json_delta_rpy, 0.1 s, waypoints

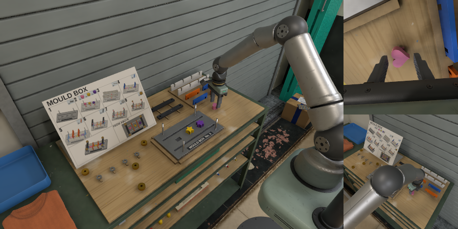R 595 -109 53, -1 0 -100, 96 -27 -1, 48. Camera -15 710 807, 59 -49 -64, -65 -76 0

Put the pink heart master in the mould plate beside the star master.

{"arm": {"position": {"x": 0.5, "y": -0.1, "z": -8.7}, "rotation": {"roll": 0.0, "pitch": -0.1, "yaw": 0.0}}}
